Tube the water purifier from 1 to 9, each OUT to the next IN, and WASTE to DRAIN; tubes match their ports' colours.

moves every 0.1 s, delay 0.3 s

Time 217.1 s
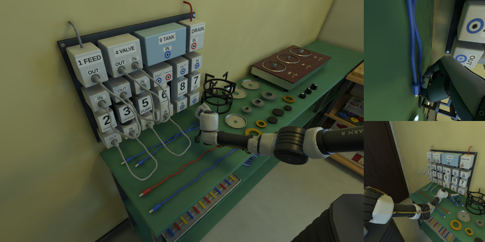C542 R533663441557562554431500572005t514533625i516561626m506543574r490540566l479539560e583613349

Rt501511497m500500497r500500497l501500497
R501495498m500500497r500500497l500500497
R503486496m500500497
R506475493m500500497r500500497l500500498
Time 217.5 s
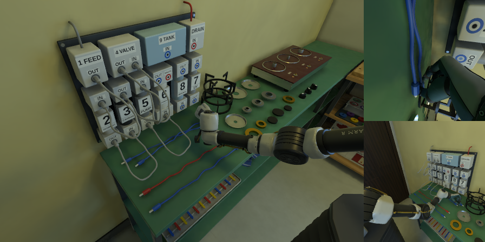C542 R533663441557562554431500572003t515533624i516559625m506543572r490540563l479539557e583613349

R510464490501500499500m500500497r500500497l500501498
R513457488501499496500
R520451488501497491500t502512497i502489497m500500497r500501498l500501498
R527447490501495486500t502513496i502488496m500500497
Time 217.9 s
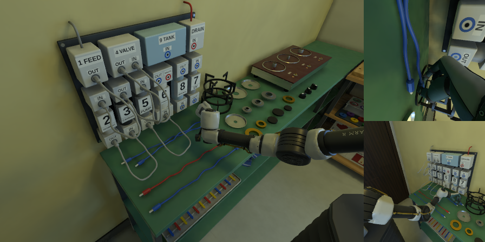C542 R534659440557562554431500572003t515533624i516559625m506544569r490540560l479539554e587614349

R533444496501494484500t502514495i502487495m500500497l500501499
R533442504500494484500m500501498r499501499l500501499
R530439510501494486500
R525437513501493488500m500501499r499501499
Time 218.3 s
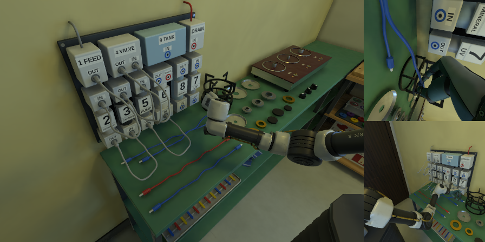C542 R543637436561552559427508568003t515534624i516560625m506544565r491541557l479540552e601617353

R519435512502493489500
R514433509502492490500
R508432503503491490500r500501499
R505432498504490490500
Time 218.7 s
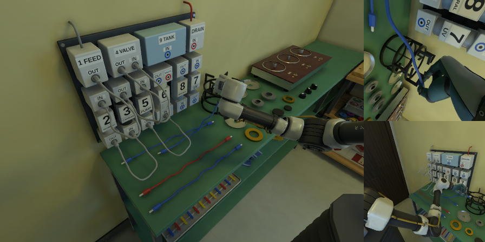C542 R555613441564540566424521561003t515534624i516559625m506545563r490542556l478541551e611608366

R502432493504490490500
R500432489505489490500
R499433484505488490500
R496439481503486489500
